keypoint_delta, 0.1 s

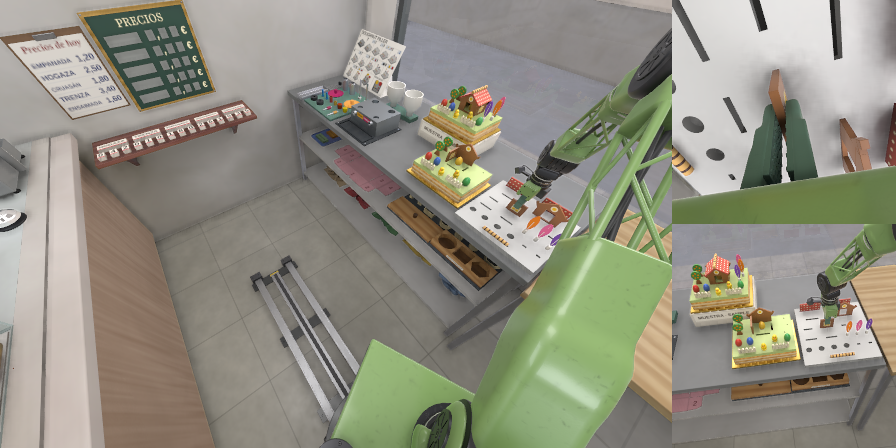R 714 733 656, 0 100 0, 82 0 57, 7. Camera 760, 0 79 62, 100 0 0

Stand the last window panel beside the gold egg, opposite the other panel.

R500499500504500503496500497
